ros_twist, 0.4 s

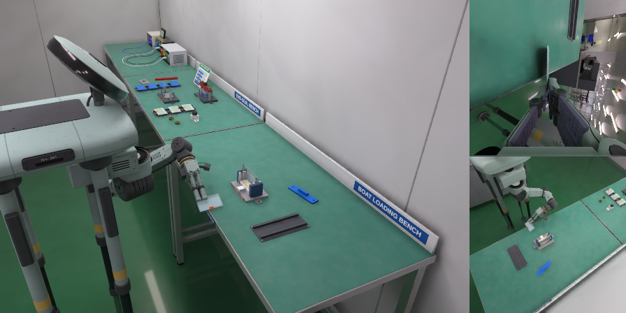R 460 -43 31, -10 -88 -47, -5 -47 88, 2. Base. Camera -41 -1114 870, 45 75 -49, 86 -51 1

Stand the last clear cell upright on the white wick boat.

twist: {linear: {x: 0.000, y: 0.000, z: 0.057}, angular: {x: 0.00, y: 0.00, z: 0.00}}
gripper: {position: 0.000}
cmd_vel: {linear: {x: 0.000, y: 0.000}, angular: {z: 0.000}}
